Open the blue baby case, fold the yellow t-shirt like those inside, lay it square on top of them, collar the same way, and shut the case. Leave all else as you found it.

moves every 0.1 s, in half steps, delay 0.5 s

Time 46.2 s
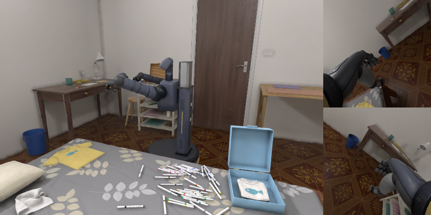C516 R401610812478597510412476540051t515514624i521580625m504580625r488581622l473583609e490593849 L369600739472595512587531461052t515487624i521420626m504420625r487419622l472417609e408561644

B557501501
B553500499
B549500497
B544500499
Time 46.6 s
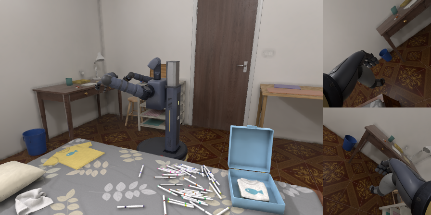C516 R375610824478597510412476540051t515514624i521580625m504580625r488581622l473583609e464593861 L342600751472595512587531461052t515487624i521420626m504420625r487419622l472417609e382561656

B540500500
B535500500
B530500500
B524500500
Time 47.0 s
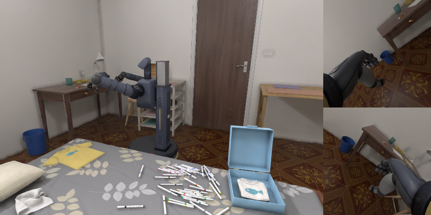C516 R355610833478597510411476540051t515514624i521580625m504580625r488581622l473583609e447593868 L322600759472595512587531461052t515487624i521420626m504420625r487419622l472417610e366561663

B519500500
B514500500
B509500500
B503500501
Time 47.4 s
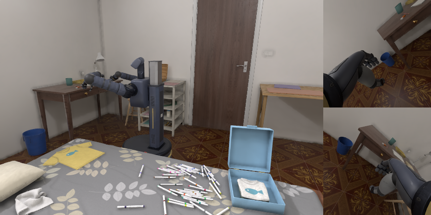C516 R337610841478597510412476540051t515514624i521580625m504580625r488581622l473583609e428593877 L305600768472595512587531461052t515487624i521420626m504420625r487419622l472417609e347561671

B501500504
B502500511
B504500518
B505500526
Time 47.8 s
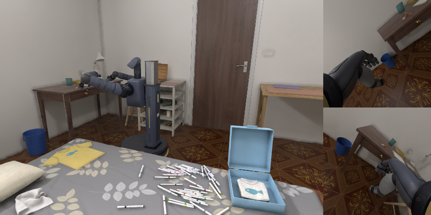C516 R330610844478597510412476540051t515514624i521580625m504580625r488581622l473583609e422593879 L298600771472595512587531461052t515487624i521420626m504420625r487419622l472417609e341561674

B506501532
R500498497 L500500497 B508501539
L500500497 B510501545
B511501551
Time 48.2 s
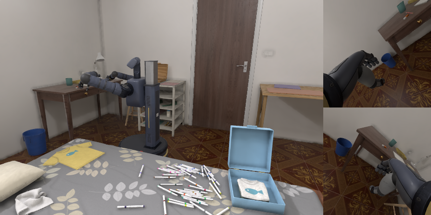C516 R328610842477597510411475538051t515514624i521580625m504580625r488581622l473583609e418593879 L297600768471595511587531463052t515487624i521420626m504420625r487419622l472417609e342561671

B512501556
R501500498500498500500 B513501561
R500500497 L500500497 B514501566
B515501571
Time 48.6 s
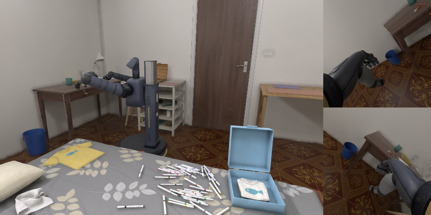C516 R316610829477597507407475528051t515514624i521580625m504580625r488581622l473583609e399593875 L292600753470595508591531472052t515487624i521420626m504420625r487419622l472417610e348561660

B515502575
B516502578
B517502579
B517502580
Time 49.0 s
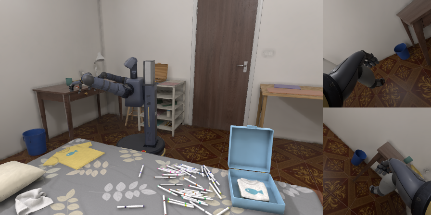C516 R300610810476597504404475514051t515514624i521580625m504580625r488581622l473583609e379593869 L289600731469595504594531486052t515487624i521420626m504420625r487419622l472417609e357561649

B517502582
B518502584
B518502584
B517502583
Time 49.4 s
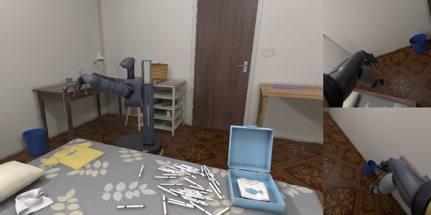C516 R282610771476597497404476489051t515514624i521580625m504580625r488581622l473583609e339593846 L291600692469595496595531510052t515487624i521420626m504420625r487419622l472417609e380561629

B517502582
B517502581
B517502578
B516502575
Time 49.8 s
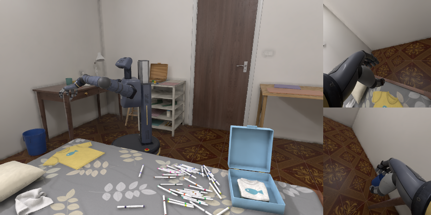C516 R274610730477597491410476465051t515514624i521580625m504580625r488581622l473583609e310593817 L302600656471595488589531534052t515487624i521420626m504420625r487419622l472417610e404561617

B515502572
B514502568
B513502564
B512502559
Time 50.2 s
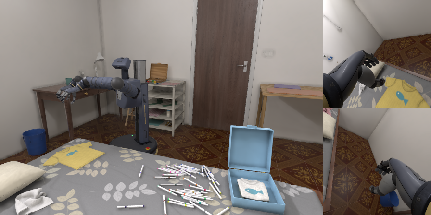C516 R276610689480597486421476444051t515514624i521580625m504580625r488581622l473583609e290593782 L322600624475595482578531555052t515487624i521420626m504420625r487419622l472417609e430561611

B511502553
L499498502 B509502547
R499500502 B508502542
B507501536
